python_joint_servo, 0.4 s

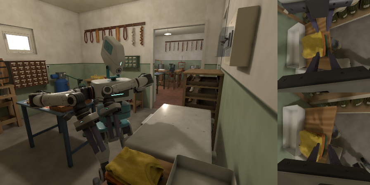R joints 102 58 -92 98 -87 68 96, 573 -248 979, 41 26 -87, -71 -51 -48, 36. L joints 112 -11 -100 81 -103 79 37, 505 -148 986, 58 -4 -81, -70 -54 -47, 36. Torso joints 305. Base. Camera 1147 -348 1388, -85 46 -24, 48 88 -1
right.servo_j([1.781, 1.006, -1.610, 1.711, -1.520, 1.193, 1.677])
right.gripper.move(0.036)
left.servo_j([1.953, -0.200, -1.737, 1.414, -1.790, 1.379, 0.652])
left.gripper.move(0.036)
torso.move(0.305)
base.move(0.000, 0.000, 0.000)

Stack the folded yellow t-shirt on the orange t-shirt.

right.servo_j([1.848, 0.981, -1.581, 1.668, -1.466, 1.325, 1.661])
right.gripper.move(0.048)
left.servo_j([2.005, -0.147, -1.653, 1.427, -1.672, 1.481, 0.676])
left.gripper.move(0.048)
